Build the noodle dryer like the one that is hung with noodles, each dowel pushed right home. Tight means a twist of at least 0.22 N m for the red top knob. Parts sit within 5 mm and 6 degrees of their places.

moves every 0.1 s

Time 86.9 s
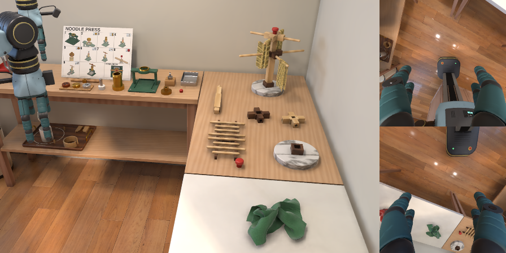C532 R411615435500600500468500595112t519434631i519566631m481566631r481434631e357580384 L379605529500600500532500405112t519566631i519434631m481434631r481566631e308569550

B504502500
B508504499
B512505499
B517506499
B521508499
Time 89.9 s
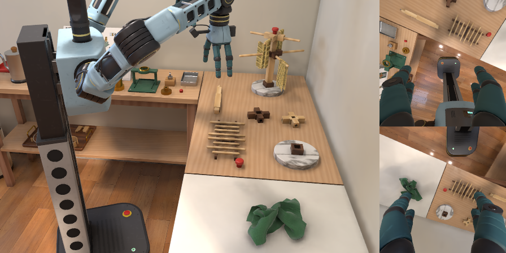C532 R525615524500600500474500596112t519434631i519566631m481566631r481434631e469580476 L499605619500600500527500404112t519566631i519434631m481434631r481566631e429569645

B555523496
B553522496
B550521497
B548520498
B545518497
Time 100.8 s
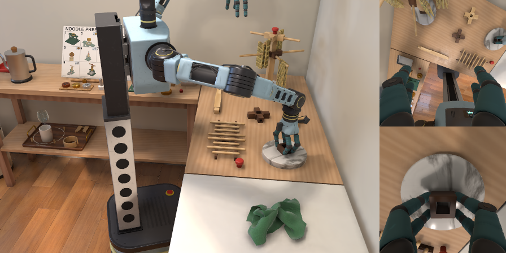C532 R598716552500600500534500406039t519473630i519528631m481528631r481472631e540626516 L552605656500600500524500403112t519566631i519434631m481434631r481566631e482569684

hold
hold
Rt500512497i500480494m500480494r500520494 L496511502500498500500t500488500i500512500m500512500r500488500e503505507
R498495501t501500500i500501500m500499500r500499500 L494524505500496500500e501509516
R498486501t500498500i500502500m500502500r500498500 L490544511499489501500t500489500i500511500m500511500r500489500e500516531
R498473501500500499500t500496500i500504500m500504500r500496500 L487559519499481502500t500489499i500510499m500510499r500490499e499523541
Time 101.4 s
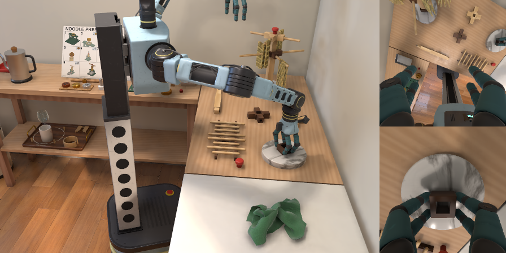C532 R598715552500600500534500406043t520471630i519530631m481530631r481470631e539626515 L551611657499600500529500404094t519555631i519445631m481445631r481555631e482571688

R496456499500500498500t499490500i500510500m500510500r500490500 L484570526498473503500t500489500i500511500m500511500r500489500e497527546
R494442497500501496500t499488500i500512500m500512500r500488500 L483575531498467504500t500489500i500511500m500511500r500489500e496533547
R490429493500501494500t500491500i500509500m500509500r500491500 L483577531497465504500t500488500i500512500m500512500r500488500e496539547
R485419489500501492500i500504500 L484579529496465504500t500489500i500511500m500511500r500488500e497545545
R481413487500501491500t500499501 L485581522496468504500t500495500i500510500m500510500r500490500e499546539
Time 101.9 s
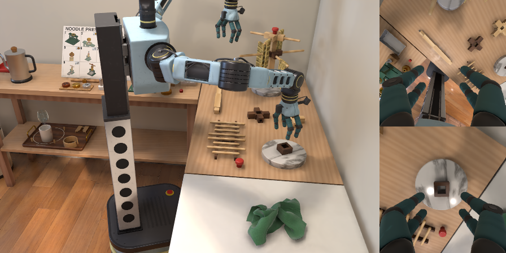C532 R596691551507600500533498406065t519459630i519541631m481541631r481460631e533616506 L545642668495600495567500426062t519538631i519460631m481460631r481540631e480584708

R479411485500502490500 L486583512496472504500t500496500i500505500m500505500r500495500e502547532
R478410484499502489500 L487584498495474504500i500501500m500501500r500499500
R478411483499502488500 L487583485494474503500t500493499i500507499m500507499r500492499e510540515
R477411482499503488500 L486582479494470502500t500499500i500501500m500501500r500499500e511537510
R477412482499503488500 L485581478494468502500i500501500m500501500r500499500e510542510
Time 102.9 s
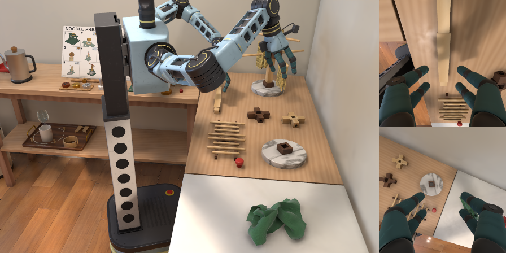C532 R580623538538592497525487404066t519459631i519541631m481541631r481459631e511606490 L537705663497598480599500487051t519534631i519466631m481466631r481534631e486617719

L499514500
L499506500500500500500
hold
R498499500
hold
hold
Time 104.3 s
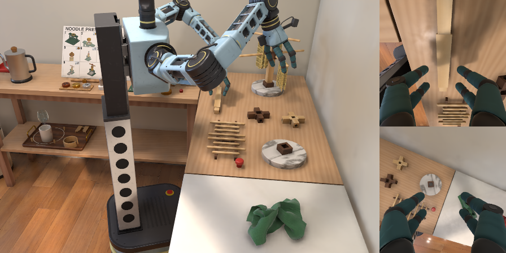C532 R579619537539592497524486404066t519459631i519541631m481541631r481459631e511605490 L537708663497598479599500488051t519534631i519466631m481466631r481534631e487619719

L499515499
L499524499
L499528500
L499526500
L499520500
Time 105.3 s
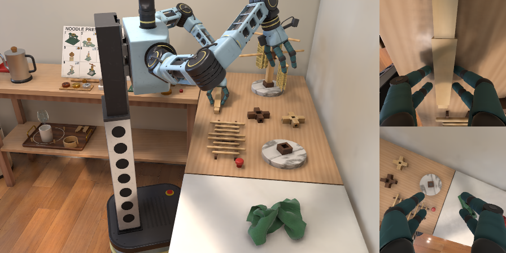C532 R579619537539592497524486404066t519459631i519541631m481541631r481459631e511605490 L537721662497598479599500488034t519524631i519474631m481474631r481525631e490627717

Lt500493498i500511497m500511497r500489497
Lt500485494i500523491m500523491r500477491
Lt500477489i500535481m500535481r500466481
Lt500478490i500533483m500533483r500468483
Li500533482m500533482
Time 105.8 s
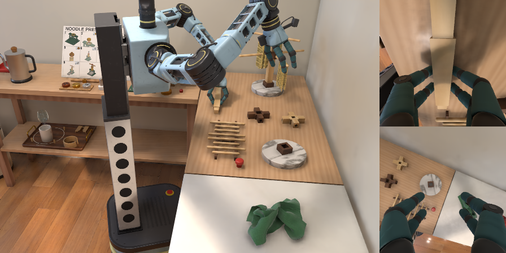C532 R579619537539592497524486404066t519459631i519541631m481541631r481459631e511605490 L537721662497598479599500488023t519519630i519480631m481480631r481519630e490627717

L499494500t500478490i500534481m500534481r500467482
L499486500i500535481m500535481
L500476501
L499465501
L499455500
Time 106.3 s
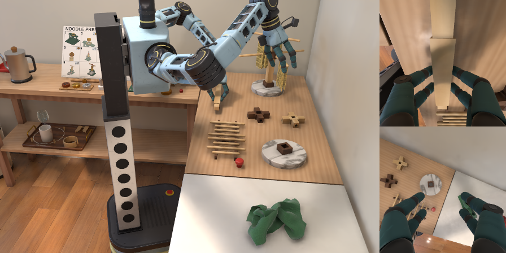C532 R579619537539592497524486404066t519459631i519541631m481541631r481459631e511605490 L537715662498598479599500488023t519519630i519480631m481480631r481519630e488624719

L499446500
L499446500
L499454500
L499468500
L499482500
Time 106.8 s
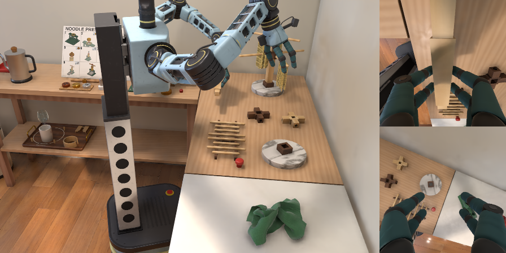C532 R579619537539592497524486404066t519459631i519541631m481541631r481459631e511605490 L537696662498598479599500488023t519519630i519480631m481480631r481519630e483617721

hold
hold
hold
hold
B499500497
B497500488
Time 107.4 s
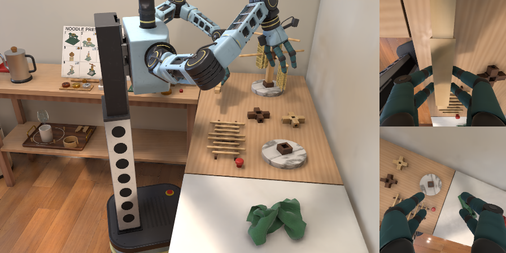C532 R579619537539592497524486404066t519459631i519541631m481541631r481459631e511605490 L537694662497598479599500488023t519519630i519480631m481480631r481519630e483617721

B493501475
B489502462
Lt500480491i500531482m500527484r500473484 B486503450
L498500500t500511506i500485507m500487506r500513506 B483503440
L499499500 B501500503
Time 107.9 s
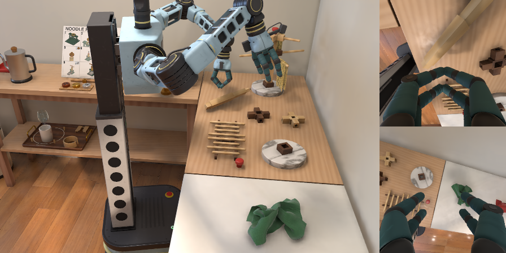C532 R562619517538592491510486401066t519459631i519541631m481541631r481459631e487605481 L539694648494598480596500473000t519508626i519496625m481494626r481506626e495617714

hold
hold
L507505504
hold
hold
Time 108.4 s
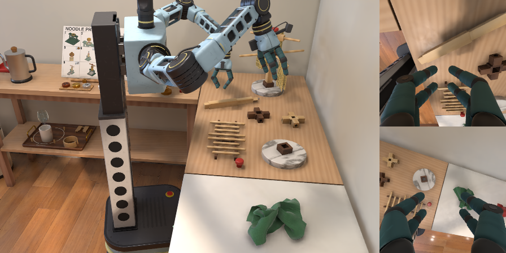C532 R569619524538592493515486402066t519459631i519541631m481541631r481459631e496605484 L540694653495598480598500478019t519518631i519482631m481483631r481518631e491617717

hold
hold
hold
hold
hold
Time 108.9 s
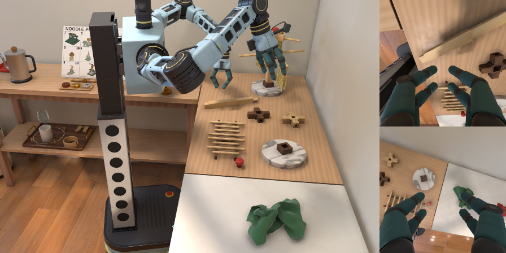C532 R569619524538592493515486402066t519459631i519541631m481541631r481459631e496604484 L539694653495598480598500478020t519518631i519482631m481482631r481518631e491617717

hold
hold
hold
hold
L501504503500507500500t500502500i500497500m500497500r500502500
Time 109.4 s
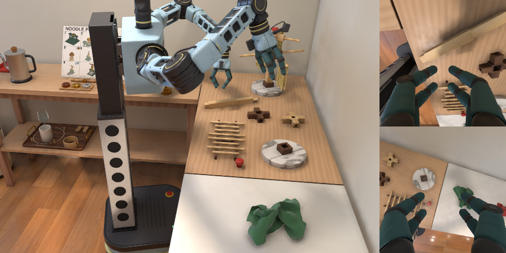C532 R568619524538592493515486402066t519459631i519541631m481541631r481459631e496605484 L539694653495598480598500478020t519518631i519482631m481482631r481518631e491617717

L503508505500515500500t500514500i500486500m500485500r500514500
L505512508500529500500t500516500i500484500m500484500r500516500
L507514509500541500500
L508517511500551500500
L509518511500555500500
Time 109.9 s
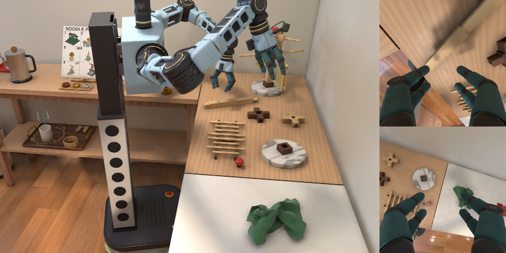C532 R568619524538592493515486402066t519459631i519541631m481541631r481459631e496605484 L541699656487598483580500440050t519534631i519467631m481467631r481533631e495620714

L508519510500554500500e519508484
L506519508500548499500e517508485
L504518506500536499500e513507488
L502516504500523499500e509508492
L500512502500512500500e505506495
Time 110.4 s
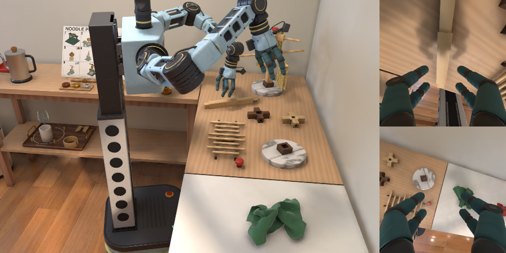C532 R568619524538592493515486402066t519459631i519541631m481541631r481459631e496604484 L544706659480598494530500405052t519534631i519466631m481466631r481534631e501623709

L499508501e502502497
hold
L499502500
hold
hold
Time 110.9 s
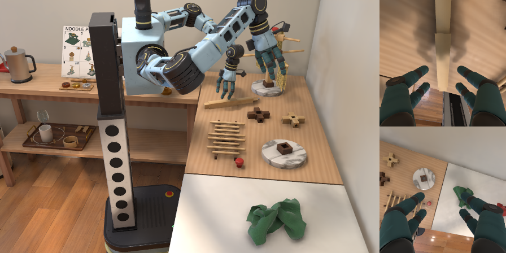C532 R568619524538592493515486402066t519459631i519541631m481541631r481459631e496605484 L544709659480598495526500403052t519534631i519466631m481466631r481534631e502624708

hold
L499511501
L500522500
L500531500499500499500
L500531500
L499524501
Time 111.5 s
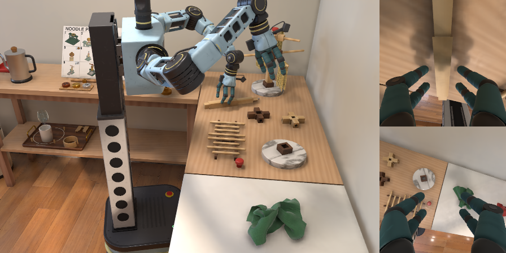C532 R568619524538592493515486402066t519459631i519541631m481541631r481459631e496605484 L544717659480598494526500403052t519534631i519466631m481466631r481534631e503628707

L499515501500499499500t500494500i500506500m500506500r500494500
Lt500488500i500512500m500512500r500488500
L499502500500500500500t500488500i500512500m500512500r500488500
Lt500489500i500512500m500512500r500488500
L499500500t500493498i500510497m500510497r500490497
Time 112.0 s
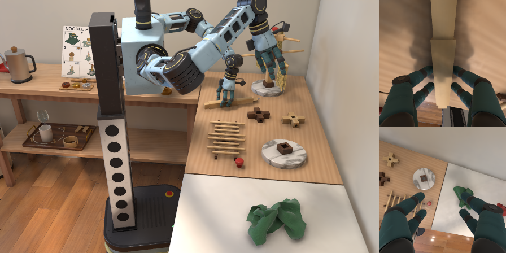C532 R568619524538592493515486402066t519459631i519541631m481541631r481459631e496605484 L544721659480598494527500404029t519522631i519477631m481477631r481523631e504630706

Lt500484494i500523491m500523491r500477491
Lt500477489i500535482m500534482r500466482
Lt500476489i500535481m500534482r500466482
Lt500476489i500536480m500536480r500465481
L499494500t500476489i500537479m500537479r500465480
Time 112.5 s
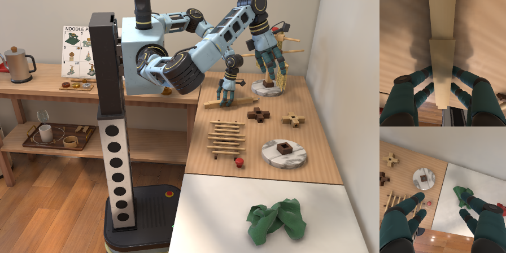C532 R568619524538592493515486402066t519459631i519541631m481541631r481459631e496605484 L544721659480598494526500404023t519519630i519480630m481480630r481519630e504630706

L499485500
L499471500
L499458501500500499500
L498445500500501498500
L498432500500502497500e489470510
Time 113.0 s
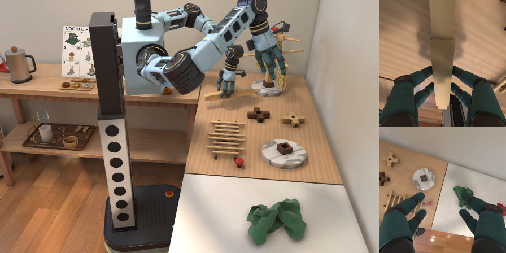C532 R568619524538592493515486402066t519459631i519541631m481541631r481459631e496605484 L544707659481598494526499403023t519519630i519480630m481480630r481519630e501625709

L498423500500503497500e486466510
L498418500500504496500e485466509
L497416501500504496500e485469507
L497415501500504495500e484469506
L496416503501503495500e484470504
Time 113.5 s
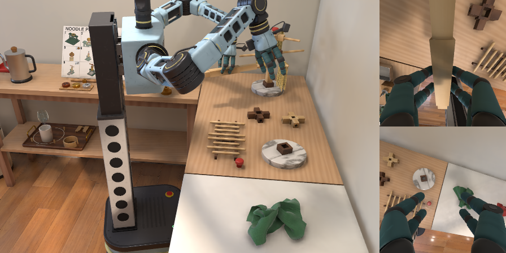C532 R568619524538592493515486402066t519459631i519541631m481541631r481459631e496604484 L544673659488599495521497402023t519519630i519480630m481480630r481519630e494611713

L496416505500502495500e485472502
L496416506500500495500e486473500
L497416508500498495500e488474498
L498417509500497495500e490474495
L499419510500495495500e492475493
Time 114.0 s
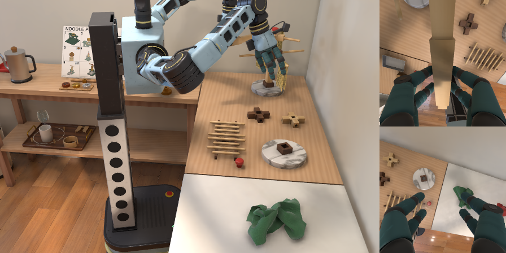C532 R568619524538592493515486402066t519459631i519541631m481541631r481459631e496604484 L543639662495600495522496403023t519519630i519480630m481480630r481519630e488600714

L500429509500495495500e495477491
L500443506e498481490
L499461504501498498500
L499478502
hold
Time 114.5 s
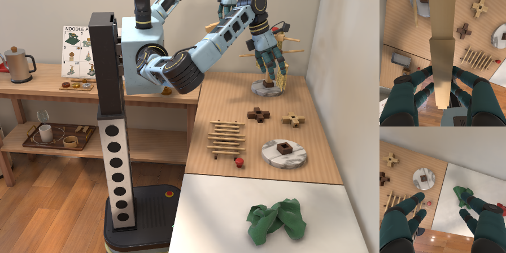C532 R568619524538592493515486402066t519459631i519541631m481541631r481459631e496605484 L543620664499600495526495404023t519519630i519480630m481480630r481519630e487593710

hold
hold
hold
B497499496
B490498484
L498499499500500499500 B480496467
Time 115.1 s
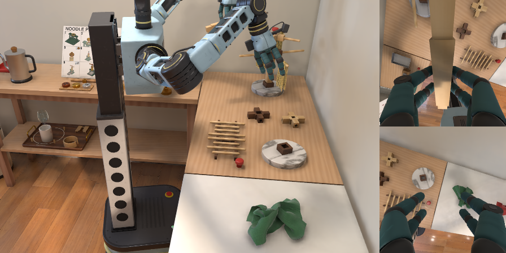C532 R566619522538592492513486402066t519459631i519541631m481541631r481459631e492605482 L544621663499600495524495403023t519519630i519480630m481480630r481519630e487593709

B470495451
L494497497 B463494440
B459493433
B458493432
B460494436
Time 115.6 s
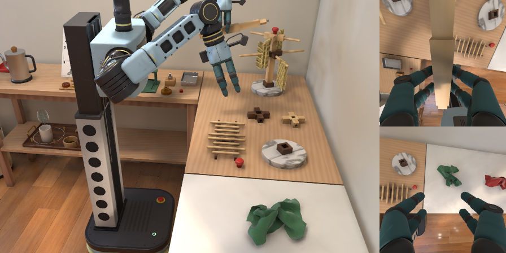C532 R526619491536592484491487401066t519459631i519541631m481541631r481459631e447605470 L535620633499600495503496400023t519519630i519480630m481480630r481519630e491593692

B466495446
B475496459
B486497475
B496499488
B504501489
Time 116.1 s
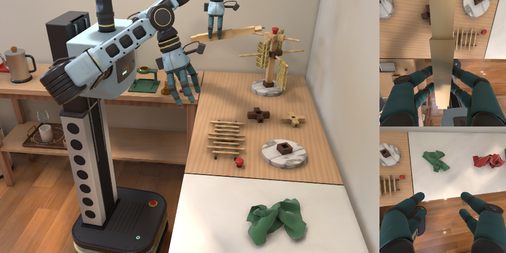C532 R500619478534592480478486403066t519459631i519541631m481541631r481459631e419604467 L527620618499600496489496401023t519519630i519480630m481480630r481519630e492593681

B511504478
B517506463
B522508450
B526509439
B529511431
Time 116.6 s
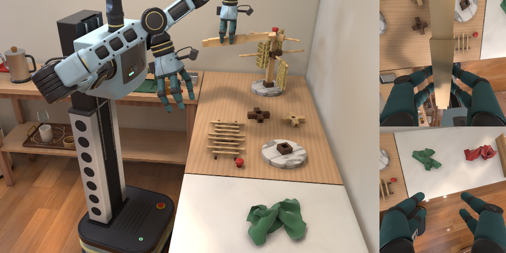C532 R493619467530592475465486407066t519459631i519541631m481541631r481459631e410605468 L540620602498600496475495403023t519519630i519480630m481480630r481519630e513593670

B532511426
B533511424
B533511425
B531510428
Lt500477490i500537478 B528509434
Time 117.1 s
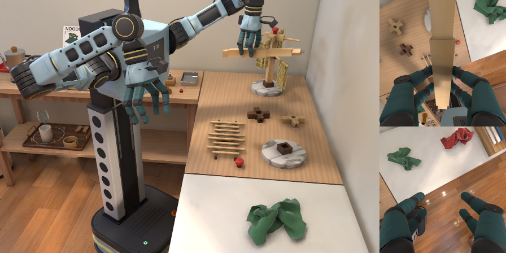C532 R474619451522592468441486421066t519459631i519541631m481541631r481459631e394605474 L556621567496600497450495414023t519519630i519480630m481480630r481519630e548593640

B524508443
B520508454
B514506466
B508503480
R499499502
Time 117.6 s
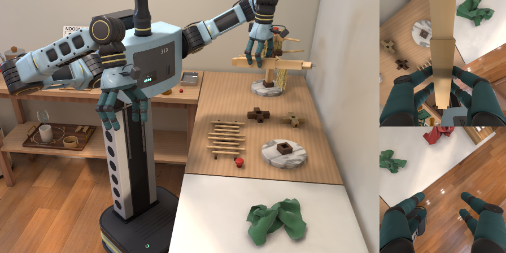C532 R461619444517592465429486431066t519459631i519541631m481541631r481459631e385605479 L560621546496600497437495422023t519519630i519480630m481480630r481519630e563593620

hold
hold
hold
hold
hold
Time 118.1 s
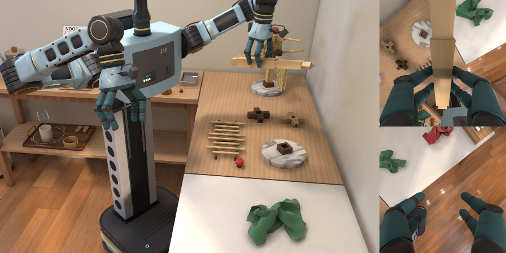C532 R460619444517592465429486431066t519459631i519541631m481541631r481459631e386605479 L560620546496600497437495422023t519519630i519480630m481480630r481519630e563593619

hold
hold
L503505501498496497500
L508512501496491493500
L513522499493482487500
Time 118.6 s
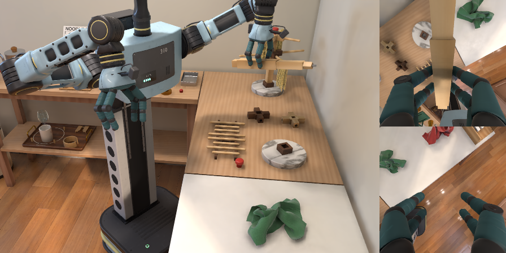C532 R460619444517592465429486431066t519459631i519541631m481541631r481459631e385605479 L561622546499600496440496420023t519519630i519480630m481480630r481519630e564593620

L517528498490475482500
L518534498489470477500
L519538498490468473500
L519541498492467471500
L519544499494468469500
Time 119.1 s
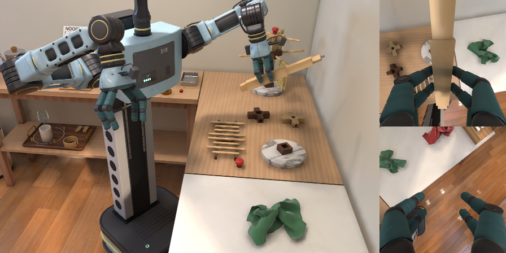C532 R460619444517592465429486431066t519459631i519541631m481541631r481459631e386605479 L569636545534594490476498403023t519519630i519480630m481480630r481519630e565596625

L520547500496469468500e499496470
L522550502499470467500
L525553505502473466500
L528556507505475465500
L531558510507479465500
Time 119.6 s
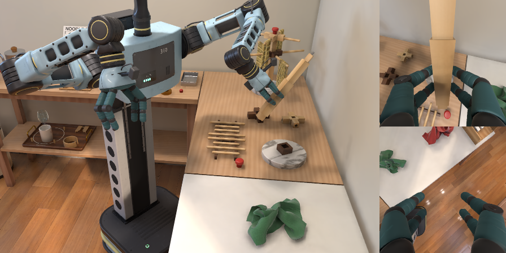C532 R460619444517592465429486431066t519459631i519541631m481541631r481459631e386605479 L580657546572569512517500401023t519519630i519480630m481480630r481520630e565597608

L534560512508484465500
L535558514509490466500
L533553514509495469500
L525542512508498476500
L516530508505500484500
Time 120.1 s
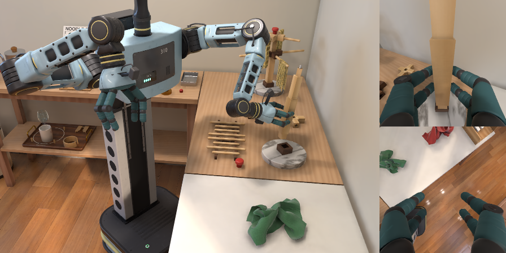C532 R460619443517592465429486431066t519459631i519541631m481541631r481459631e385605479 L594679551591529531533500405023t519519630i519480630m481480630r481520630e563612588

L507519505503500491500
L503511503
Li500538478m500537478r500464480
L500502501
hold
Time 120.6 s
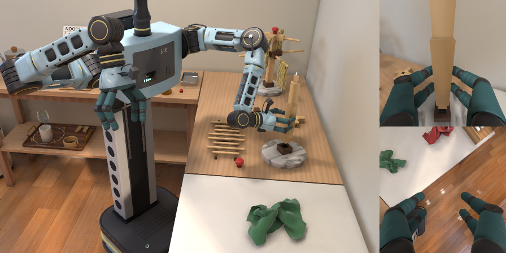C532 R460619444517592465429486431066t519459631i519541631m481541631r481459631e385605479 L597684552593520532533500405023t519519630i519480630m481480630r481519630e562617584

hold
hold
L499502501500499501500
L498506501
L499509501500499501500
L499510501
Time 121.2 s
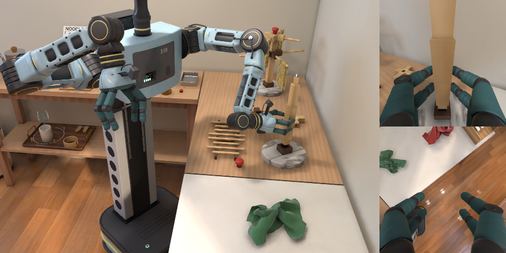C532 R460619444517592465429486431066t519459631i519541631m481541631r481459631e385605479 L596686551592521533534500406023t519519630i519480630m481480630r481519630e562618584

L500510501
L500509501
L500507501
L499506501
hold
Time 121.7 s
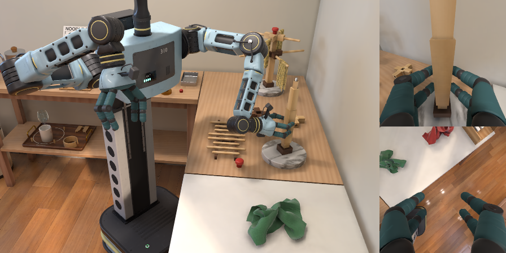C532 R460619444517592465429486431066t519459631i519541631m481541631r481459631e385605479 L596690551592521533534500406023t519519630i519480630m481480630r481520630e562621582

hold
hold
hold
L500503501
L500506501
L500510501
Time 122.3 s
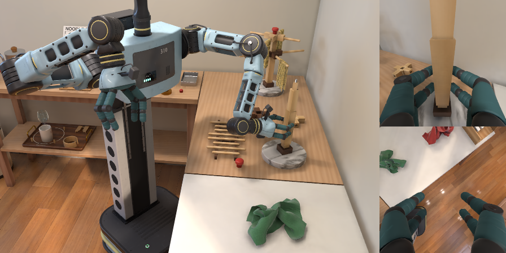C532 R460619444517592465429486431066t519459631i519541631m481541631r481459631e385605479 L596691551592521533534500406023t519519630i519480630m481480630r481519630e561622582

L499511501
L499511501
L499509501
L500506502499500501500
hold
